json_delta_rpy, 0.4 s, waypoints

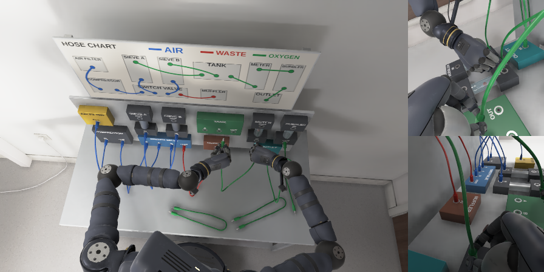R 633 -213 216, 76 13 -63, -17 98 0, 0, tips 15 38 123, 16 61 125, 7 45 63, -10 43 56, -22 42 50. L 567 -64 325, 95 6 -32, -6 100 0, 0, tips 15 -36 125, 16 -58 125, 7 -45 63, -10 -43 56, -22 -41 51. Base. Camera 95 -91 1442, 41 9 -91, 20 -98 -1

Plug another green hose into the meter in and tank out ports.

{"right": {"position": {"x": 2.8, "y": 0.2, "z": 0.9}, "thumb": {"thumb_x": 3.3, "thumb_y": 26.7, "thumb_z": -12.9}, "index": {"index_x": 6.0, "index_y": -28.9, "index_z": -14.0}, "middle": {"middle_x": 0.0, "middle_y": 0.1, "middle_z": 0.0}, "ring": {"ring_x": -0.1, "ring_y": 0.2, "ring_z": -0.1}, "little": {"little_x": 0.4, "little_y": 0.0, "little_z": -0.1}}, "left": {"position": {"x": 0.0, "y": 0.0, "z": -0.1}, "thumb": {"thumb_x": 5.0, "thumb_y": -29.0, "thumb_z": -14.0}, "index": {"index_x": 6.4, "index_y": 28.9, "index_z": -14.9}, "middle": {"middle_x": 0.0, "middle_y": -0.1, "middle_z": 0.0}, "ring": {"ring_x": -0.4, "ring_y": 0.5, "ring_z": -0.2}, "little": {"little_x": 0.8, "little_y": 0.9, "little_z": 0.6}}}
